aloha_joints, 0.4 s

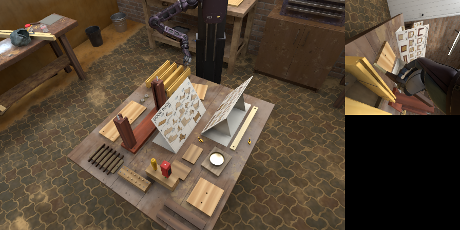R joints 43 70 -118 134 -46 -67 57, 311 -219 149, 57 -39 -72, 63 77 7, 8, tips 10 30 103, 21 50 104, 1 52 104, -8 34 48, -16 30 49. Torso joints 810. Base. Camera 1727 -124 1232, -63 -11 -77, -8 99 -8
[0.758, 1.220, -2.066, 2.345, -0.799, -1.173, 0.987, 0.10, 0.010, 0.030, 0.103, 0.021, 0.050, 0.104, 0.001, 0.052, 0.104, -0.008, 0.034, 0.048, -0.016, 0.030, 0.049, 0.810, 0.000, 0.000, 0.000]

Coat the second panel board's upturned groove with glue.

[0.739, 1.199, -2.063, 2.310, -0.822, -1.179, 1.007, 0.00, 0.015, 0.060, 0.086, 0.017, 0.034, 0.097, 0.004, 0.036, 0.096, -0.008, 0.034, 0.048, -0.016, 0.031, 0.048, 0.810, 0.000, 0.000, 0.000]
